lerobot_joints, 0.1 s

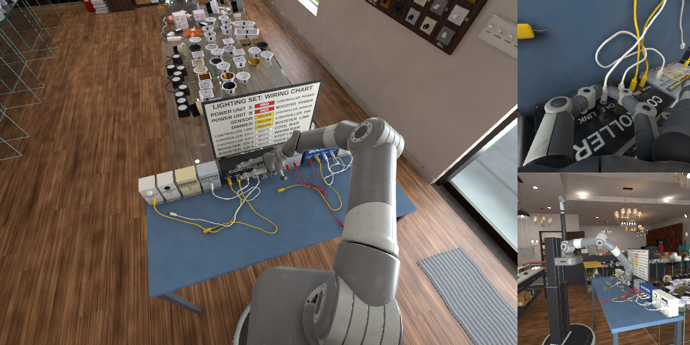R joints 17 78 35 76 -11 46 -130, 656 220 51, -10 58 -81, -35 74 57, 5, tips 0 -14 175, 30 126 156, 0 15 178, -30 122 159. Torso joints 931. Base. Head 5 54. Camera 13 163 970, 58 5 -81, 9 -100 0
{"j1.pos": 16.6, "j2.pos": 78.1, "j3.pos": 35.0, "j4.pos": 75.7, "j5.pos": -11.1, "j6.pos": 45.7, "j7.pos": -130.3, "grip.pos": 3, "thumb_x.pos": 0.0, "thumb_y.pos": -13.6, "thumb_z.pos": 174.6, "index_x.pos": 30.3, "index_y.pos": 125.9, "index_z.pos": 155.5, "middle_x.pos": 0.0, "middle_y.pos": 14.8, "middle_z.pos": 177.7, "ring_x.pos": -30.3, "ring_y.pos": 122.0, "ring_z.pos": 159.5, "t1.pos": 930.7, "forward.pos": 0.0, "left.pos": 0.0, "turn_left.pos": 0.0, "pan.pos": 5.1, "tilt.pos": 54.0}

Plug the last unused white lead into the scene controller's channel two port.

{"j1.pos": 16.5, "j2.pos": 78.2, "j3.pos": 35.1, "j4.pos": 75.5, "j5.pos": -11.1, "j6.pos": 45.4, "j7.pos": -130.3, "grip.pos": 0, "thumb_x.pos": 0.0, "thumb_y.pos": 7.5, "thumb_z.pos": 164.0, "index_x.pos": 30.3, "index_y.pos": 125.7, "index_z.pos": 155.7, "middle_x.pos": 0.0, "middle_y.pos": -20.1, "middle_z.pos": 158.4, "ring_x.pos": -30.3, "ring_y.pos": 123.6, "ring_z.pos": 157.9, "t1.pos": 930.7, "forward.pos": 0.0, "left.pos": 0.0, "turn_left.pos": 0.0, "pan.pos": 5.1, "tilt.pos": 54.0}
